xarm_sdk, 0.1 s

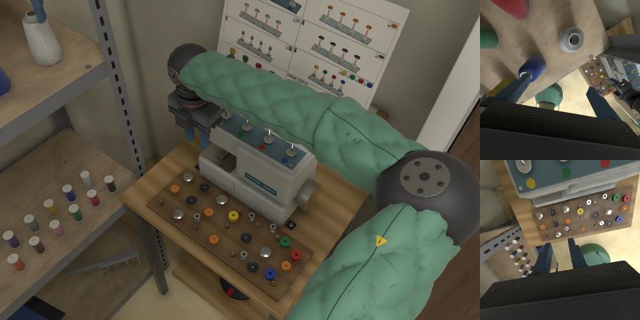R 838 -336 974, 0 0 -100, -66 -75 0, 32. L 902 -9 1259, 0 0 -100, 0 -100 0, 110. Camera 178 -373 1715, 63 -6 -78, -7 -100 2
right.set_servo_cartesian([838.2, -336.4, 973.7, 179.8, -0.1, -41.4])
right.set_gripper_position(244)
left.set_servo_cartesian([902.3, -8.9, 1259.3, -179.9, 0.1, 0.0])
left.set_gripper_position(850)

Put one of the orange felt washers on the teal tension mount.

right.set_servo_cartesian([852.6, -311.2, 923.8, 180.1, -0.1, -41.4])
left.set_servo_cartesian([901.8, -9.2, 1259.9, -180.0, 0.0, 0.0])
